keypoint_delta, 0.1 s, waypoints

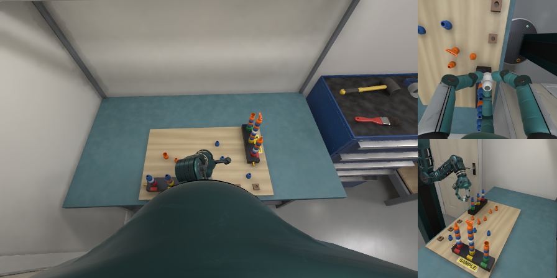R -23 693 243, 1 100 0, -40 1 -92, 18, tips 0 -18 151, 15 9 151, -14 8 151. Base. Camera 867, 0 86 51, 100 0 0

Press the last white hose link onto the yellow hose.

R433487503488500507503500493t500527483i465480472m535480471 B500500500
